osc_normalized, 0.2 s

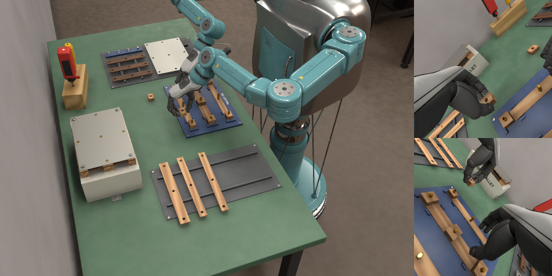R 419 -115 64, -1 0 -100, 99 12 -1, 45, tips 15 17 125, 21 77 125, 4 77 125. L 524 15 86, 0 0 -100, -97 24 0, 17, tips 15 -28 124, 21 -61 125, 4 -59 125. Base. Camera 963 996 1016, -34 -62 -70, -88 48 0

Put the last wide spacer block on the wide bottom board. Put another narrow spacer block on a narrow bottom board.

[0.047, -0.180, 0.049, -0.005, 0.000, 0.304, 0.06, 0.000, 0.000, 0.000, 0.000, 0.000, 0.000, 0.000, 0.000, 0.000, -0.116, -0.279, -0.006, -0.001, -0.005, 0.058, 0.95, 0.000, 0.000, 0.000, 0.000, 0.000, 0.000, 0.000, 0.000, 0.000, 0.000, 0.000, 0.000]
